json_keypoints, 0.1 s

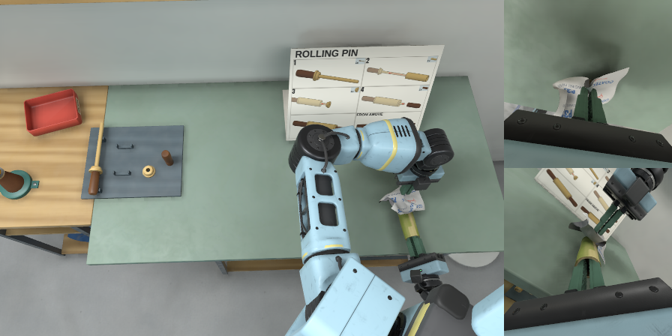R 377 152 47, 71 68 -18, 52 -34 78, 7. L 466 235 74, -13 -13 -98, 69 -72 0, 4. Base. Camera -76 362 1097, 29 23 -93, 63 -78 0
{"right": {"points": [291.5, 69.9, 68.1, 369.6, 156.2, 36.1, 383.7, 147.0, 57.1]}, "left": {"points": [481.5, 250.6, 192.3, 474.0, 226.4, 74.4, 457.8, 243.4, 74.3]}, "base": [0.0, 0.0, 0.000]}

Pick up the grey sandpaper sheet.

{"right": {"points": [290.1, 67.8, 67.6, 363.9, 156.2, 27.8, 386.3, 142.2, 60.5]}, "left": {"points": [484.3, 253.0, 198.5, 478.8, 228.5, 80.4, 460.6, 247.5, 80.3]}, "base": [0.0, 0.1, 0.000]}
